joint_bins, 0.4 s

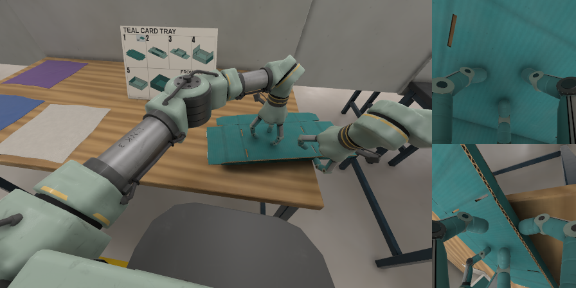R joints 106 55 -112 127 -134 76 104, 496 -230 852, 44 11 -89, -64 73 -23, 43, tips 0 -30 133, 25 15 132, -26 15 132. L joints 89 -9 -92 47 -123 107 1, 577 -91 818, 0 0 -100, 93 -36 0, 54, tips 0 35 146, 30 -18 146, -31 -17 147. Torso joints 245. Base. Head 10 48. Camera 103 12 1278, 65 12 -75, 18 -98 0

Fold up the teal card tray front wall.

128 138 127 126 131 124 117 79 128 128 128 128 128 128 128 128 128 128 128 128 128 128 128 128 98 128 128 128 128 128 128 128 127 128 128 128 128 128 128 128
